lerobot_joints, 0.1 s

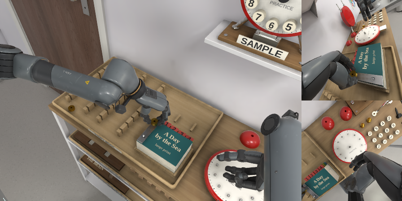R joints 38 74 -36 94 102 -90 95, 534 -314 168, -28 81 -52, 16 -50 -85, 45, tips 17 16 123, 26 78 125, 6 78 124, -13 40 66. L joints 49 35 -63 105 39 -61 33, 549 -53 104, 0 1 -100, -71 70 1, 17, tips 17 -29 123, 25 -63 125, 6 -62 124, -13 -41 57. Torso joints 639. Base. Camera 193 -340 727, 50 43 -75, 67 -74 2
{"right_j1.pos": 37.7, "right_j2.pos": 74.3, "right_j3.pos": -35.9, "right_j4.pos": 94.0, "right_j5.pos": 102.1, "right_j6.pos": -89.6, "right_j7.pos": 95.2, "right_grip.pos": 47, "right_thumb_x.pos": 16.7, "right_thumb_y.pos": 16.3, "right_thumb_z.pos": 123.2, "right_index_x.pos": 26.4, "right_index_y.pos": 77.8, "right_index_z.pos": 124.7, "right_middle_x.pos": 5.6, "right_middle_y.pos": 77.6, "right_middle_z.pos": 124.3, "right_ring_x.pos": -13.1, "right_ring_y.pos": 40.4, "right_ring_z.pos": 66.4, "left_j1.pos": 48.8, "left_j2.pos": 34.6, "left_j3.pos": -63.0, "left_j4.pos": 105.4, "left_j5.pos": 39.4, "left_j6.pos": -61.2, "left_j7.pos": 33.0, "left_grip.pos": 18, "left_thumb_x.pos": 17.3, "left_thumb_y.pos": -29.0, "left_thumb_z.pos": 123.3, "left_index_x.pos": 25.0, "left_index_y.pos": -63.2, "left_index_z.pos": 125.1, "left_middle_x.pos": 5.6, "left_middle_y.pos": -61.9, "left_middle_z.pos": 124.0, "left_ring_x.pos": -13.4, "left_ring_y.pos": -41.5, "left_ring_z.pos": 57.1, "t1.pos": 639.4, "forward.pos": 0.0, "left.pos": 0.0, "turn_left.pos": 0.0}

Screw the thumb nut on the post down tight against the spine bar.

{"right_j1.pos": 37.8, "right_j2.pos": 74.2, "right_j3.pos": -35.9, "right_j4.pos": 93.8, "right_j5.pos": 102.1, "right_j6.pos": -89.7, "right_j7.pos": 95.1, "right_grip.pos": 47, "right_thumb_x.pos": 16.8, "right_thumb_y.pos": 16.1, "right_thumb_z.pos": 123.2, "right_index_x.pos": 26.1, "right_index_y.pos": 77.9, "right_index_z.pos": 124.6, "right_middle_x.pos": 5.6, "right_middle_y.pos": 77.7, "right_middle_z.pos": 124.3, "right_ring_x.pos": -13.2, "right_ring_y.pos": 40.4, "right_ring_z.pos": 66.5, "left_j1.pos": 54.3, "left_j2.pos": 37.3, "left_j3.pos": -63.2, "left_j4.pos": 100.7, "left_j5.pos": 64.3, "left_j6.pos": -53.9, "left_j7.pos": 1.0, "left_grip.pos": 3, "left_thumb_x.pos": 17.3, "left_thumb_y.pos": -36.9, "left_thumb_z.pos": 121.3, "left_index_x.pos": 23.9, "left_index_y.pos": -55.9, "left_index_z.pos": 123.0, "left_middle_x.pos": 5.6, "left_middle_y.pos": -59.1, "left_middle_z.pos": 123.2, "left_ring_x.pos": -13.3, "left_ring_y.pos": -41.5, "left_ring_z.pos": 56.9, "t1.pos": 639.3, "forward.pos": 0.2, "left.pos": 0.0, "turn_left.pos": 0.0}
